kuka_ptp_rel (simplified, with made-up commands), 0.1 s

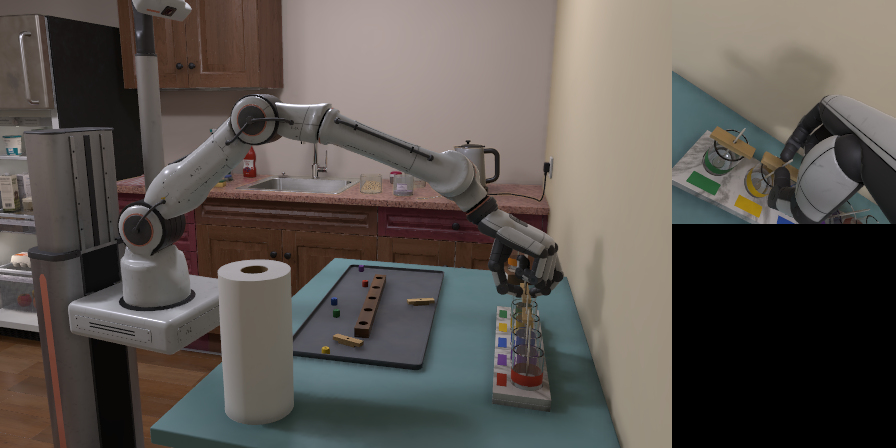R joints -11 42 68 -16 32 3, 867 159 90, 8 0 -100, 99 9 8, 2, tips 24 49 155, 26 81 157, 9 63 89, -15 60 80, -31 59 73. Torso joints 484. Base. Camera 938 -971 486, -39 89 -22, 92 40 0

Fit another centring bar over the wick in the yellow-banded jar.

PTP_REL {A1 0.00, A2 0.11, A3 0.09, A4 0.01, A5 -0.24, A6 0.13}
GRIP(0.0)
SET_thumb({thumb_x -0.7, thumb_y -3.0, thumb_z 0.9})
SET_index({index_x -1.0, index_y 3.2, index_z 0.8})
